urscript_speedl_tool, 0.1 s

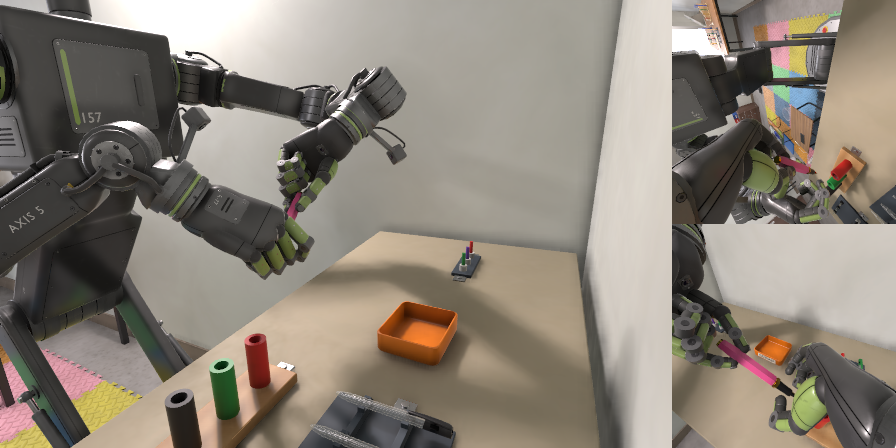R -86 183 481, 19 83 52, 94 1 -35, 20, tips 17 23 106, 17 71 108, 6 43 74, -10 40 66, -21 39 60. L -66 123 544, -32 58 -75, 78 -29 -55, 1, tips 16 -35 124, 16 -57 125, 7 -45 63, -10 -43 56, -22 -42 51. Base. Camera 1087, -1 27 96, 100 4 0

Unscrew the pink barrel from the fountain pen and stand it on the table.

speedl(in_tool([0.000, 0.000, 0.000, 0.00, 0.00, 0.00]), a=5) # right
rq_move(202) # right
set_thumb([0.000, 0.000, 0.000]) # right
set_index([0.000, 0.000, 0.000]) # right
set_middle([0.000, 0.000, 0.000]) # right
set_ring([0.000, 0.000, 0.000]) # right
set_little([0.000, 0.000, 0.000]) # right
speedl(in_tool([0.001, -0.002, 0.005, -0.05, 0.06, 2.05]), a=5) # left
rq_move(255) # left
set_thumb([0.000, 0.000, 0.000]) # left
set_index([0.000, 0.000, 0.000]) # left
set_middle([0.000, 0.000, 0.000]) # left
set_ring([0.000, 0.000, 0.000]) # left
set_little([0.000, 0.000, 0.000]) # left
set_base([0.000, 0.000, 0.00])
